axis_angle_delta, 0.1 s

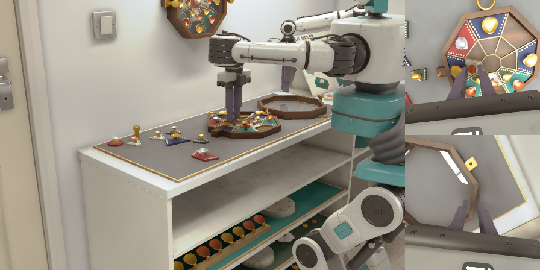R 569 -263 74, 0 0 -100, 75 -66 0, 27. L 473 183 62, 0 0 -100, 1 -100 0, 27. Base. Camera -614 1419 550, 67 -67 -32, -71 -71 -1

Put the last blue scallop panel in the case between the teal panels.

right position: 0.0 0.0 0.0
left position: 0.5 1.9 1.3; rotation: 0.00 0.00 -1.00 4.3
base: 0.0 0.0 0.0
